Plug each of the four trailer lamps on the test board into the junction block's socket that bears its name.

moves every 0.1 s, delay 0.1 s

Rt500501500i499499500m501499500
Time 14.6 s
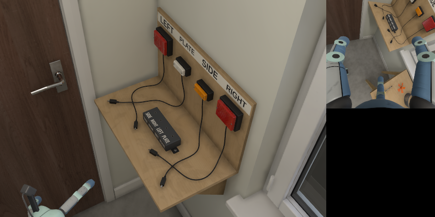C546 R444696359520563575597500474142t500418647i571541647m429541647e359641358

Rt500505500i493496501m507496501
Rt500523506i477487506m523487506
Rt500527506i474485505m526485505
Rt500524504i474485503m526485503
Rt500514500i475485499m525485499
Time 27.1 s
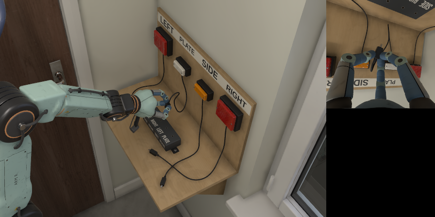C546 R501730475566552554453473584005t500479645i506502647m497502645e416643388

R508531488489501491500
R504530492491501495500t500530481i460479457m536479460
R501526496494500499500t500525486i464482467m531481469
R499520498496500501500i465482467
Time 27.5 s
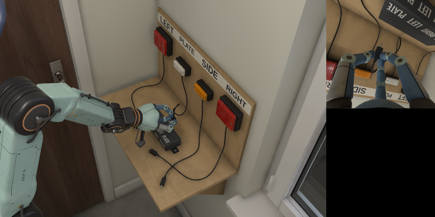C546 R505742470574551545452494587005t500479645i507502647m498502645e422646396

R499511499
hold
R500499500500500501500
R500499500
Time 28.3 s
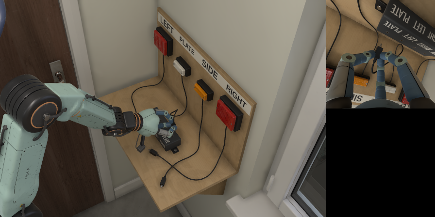C546 R505748469573553543452496587005t500478645i507502647m497502645e425647398

R499507500
R499507500501500501500
R499508500
R499508499
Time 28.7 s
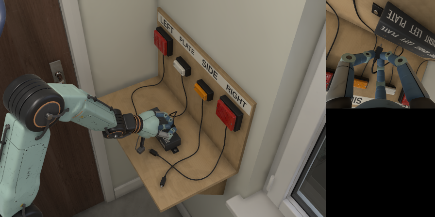C546 R505751469572554544452494587005t500478645i507502647m497502645e426648399

R500508500
R500508500
R500507500
R500506500
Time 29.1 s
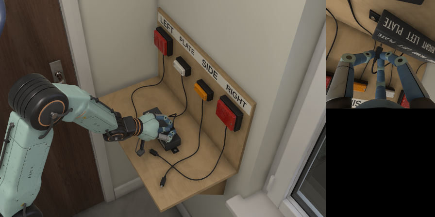C546 R504754469572554544452494587005t500478645i507502647m497502645e428649401

R500506500
R500506500
R500506500
R500508500t500529483i462480461m535480463
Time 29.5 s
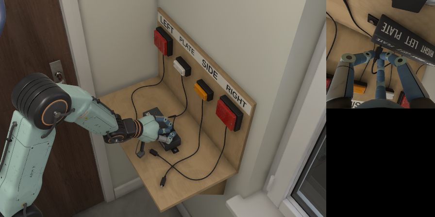C546 R504756469572553544452494587005t500478645i506502647m497502646e429650403

R501509500t500532480i459478455m537478457
R501510500t500535477i457477449m540477451
R501511501
R501509501
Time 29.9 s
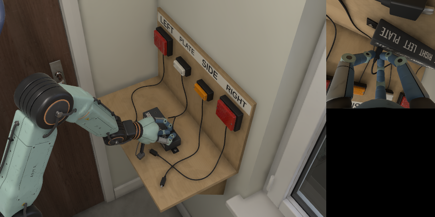C546 R504758469573553544452494587005t500479645i506502647m497502645e430651404

R501509501
R501510501
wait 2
R501507501
R501505501
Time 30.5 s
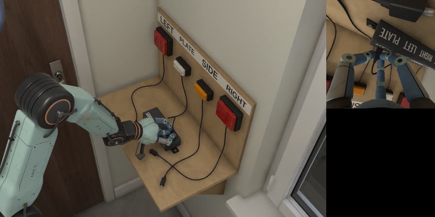C546 R504758469573552544452494587004t500479645i506502647m497502645e430652405

R501502501
R501500501
R501500501
R501499501
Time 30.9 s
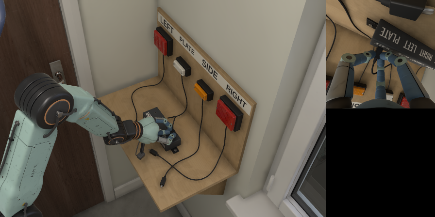C546 R504758469572554544452494587004t500479645i506502647m497502645e430651404

hold
Rt500535477
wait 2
Rt500501497i483492488m513492490
Rt500478499i501502500m495502501
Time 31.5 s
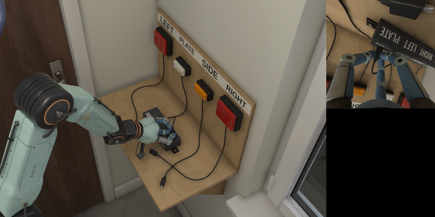C546 R504758469572554543452494587004t500479645i506502647m498502645e430651404

Rt500480498m496502501
Rt500478499
Rt500498502
Rt500507502
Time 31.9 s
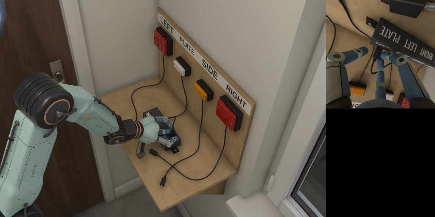C546 R505758469572554544452494587023t500458643i508503647m493504646e430651404

Rt500511502
Rt500507501
hold
hold
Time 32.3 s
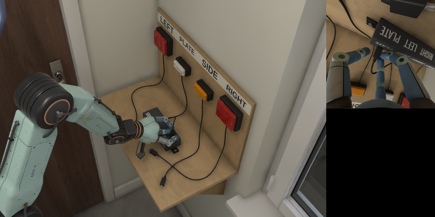C546 R505758469572554544452494587018t500465646i508504647m493504647e430651404

hold
R494496494
R487491489500499501500
R485488485497496504500i498500499
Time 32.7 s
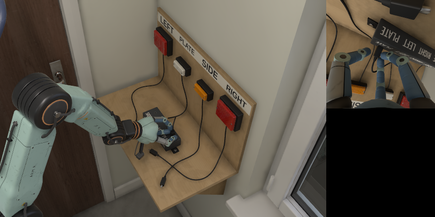C546 R503756468572554544452494587018t500466646i508504647m493504647e429650403

R487488482494492508500i499500499
R490490479491490511500
R492491478489490511500
R494492478488490510500
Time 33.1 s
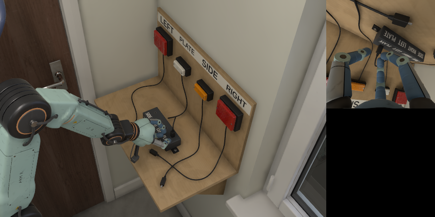C546 R497752460559566545442496582017t500466646i508504647m493504647e421645392

R495495479488490510500i499500500
R498497480487491510500
R500498481486492510500
R500499481485492510500
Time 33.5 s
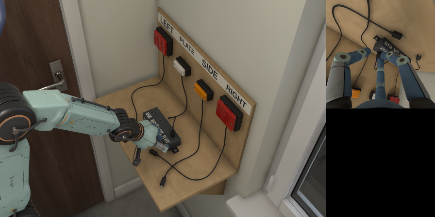C546 R495750451543582539432501573017t500466646i508504647m493504647e415642386

R500500482485492510500
R501501484486493509500
R502501486485493509500
R502502487485493509500
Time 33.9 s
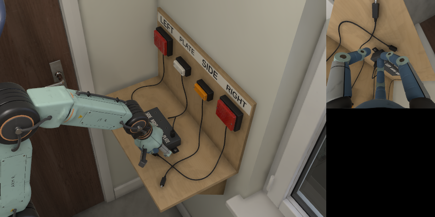C546 R494750443527593524423506564017t500466646i508504647m493504647e417643387

R502503487485493510500
R502504487485494510500
R503505488485494509500
R503507490485494509500
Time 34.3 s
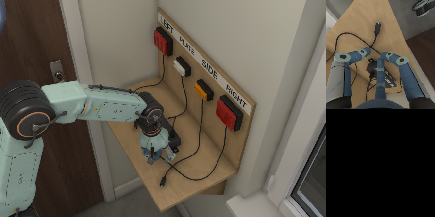C546 R495752436511599503416507554017t500466646i508504647m493504647e424646391

R502508491485494510500
R502509491485495510500
R503510492485495510500
R503511494485495510500
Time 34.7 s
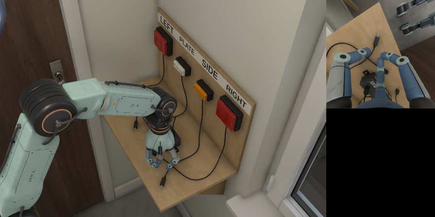C546 R495755431497598482411506546017t500466646i508504647m493504647e433651398

R502512495485495510500
R502513497485496509500
R501513498486496508500
R500511500489496506500
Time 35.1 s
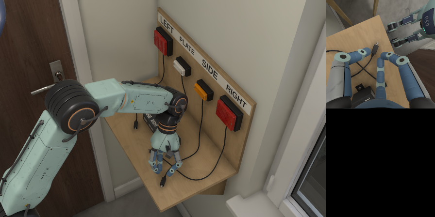C546 R496760429485590460408502539017t500466646i508504647m493504647e444660407

R501508500492497504500
R500505500496499503500
R500502500499500501500
hold
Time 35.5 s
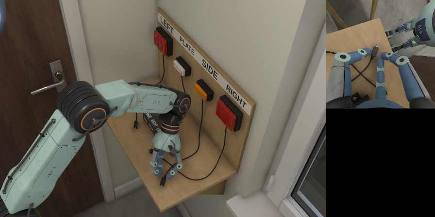C546 R496763428481585451407500536017t500466646i508504647m493504647e449666413

hold
R501505500500497500500
R501510500500495500500
R501512500500496500500
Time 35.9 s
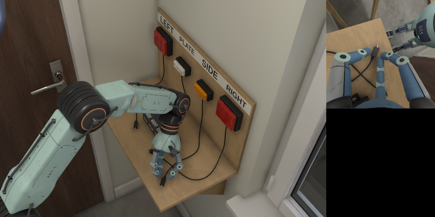C546 R496764428482585450406500533017t500466646i508504647m493504647e449666413

R501512500
R500510500
R500508500
hold
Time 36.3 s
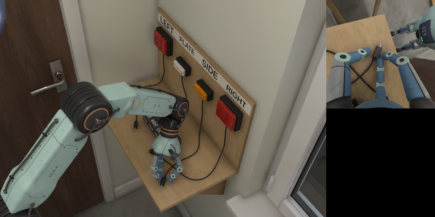C546 R497769428483585450405500531017t500466646i508504647m493504647e450668414

hold
R500501500
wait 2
Rm499500501
Rt500504501i496498500m503498501
R500501499
R500502499t500505500
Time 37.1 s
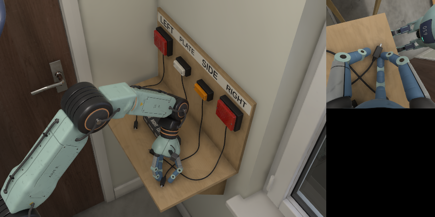C546 R497770428484585450405500531016t500467646i508504647m494503647e450668414

Rt500506500
Rt500506499m501500499
Rt500506500
Rt500507497i486494492m510494494
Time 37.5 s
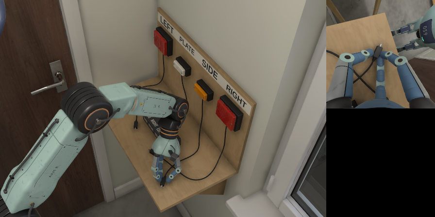C546 R497770428484585450405500531010t500474647i508503649m496502647e450668414

Rt500522489i469484475m527484477
Rt500534479i458478454m539477457
Rt500535477i457478450m540478452
Rt500529483i461480461m535480463
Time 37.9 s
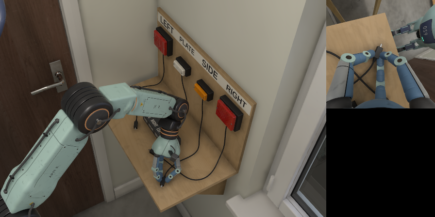C546 R497770428484585450405500531006t500477646i507501647m497501646e450668414

Rt500525486i464482466m532482468
Rm532481468
R500496500502500499500
R500489500505501498500
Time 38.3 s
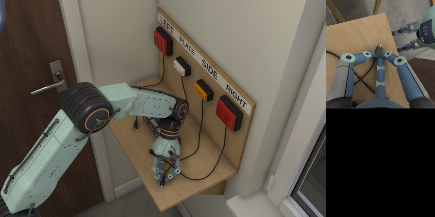C546 R497770428483585450405500531005t500478645i507501647m498502646e450669414

R500482500508502496500
R500477500511504494500
R500474502514505493500
R500473503516505492500
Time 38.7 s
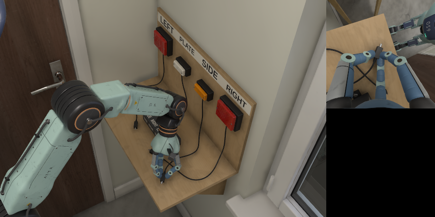C546 R497764429487591460406502534005t500478645i507501647m498502646e445661409

R500473504516505491500
R499473505516505491500
R499475508516504492500
R499475509517504491500
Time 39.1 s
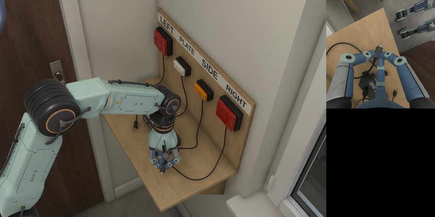C546 R497752431498599483409505542005t500478645i507501647m498502646e434651398

R498477510516505491500
R497478511516505491500
R498479514516504491500
R498481515516504491500
